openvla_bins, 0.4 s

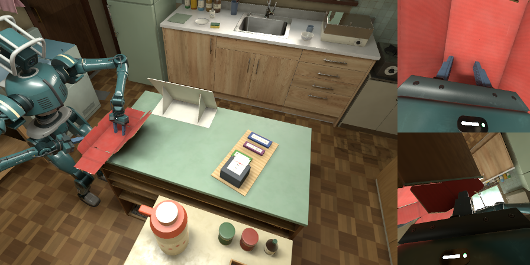R -690 38 1363, 58 -24 78, -67 -68 30, 0. L -497 -2 1452, -12 87 48, -92 -28 26, 48. Base. Camera 1945, -1 -67 -74

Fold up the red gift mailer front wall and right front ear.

115 132 128 129 124 115 0 128 128 128 128 128 128 111 128 128 128
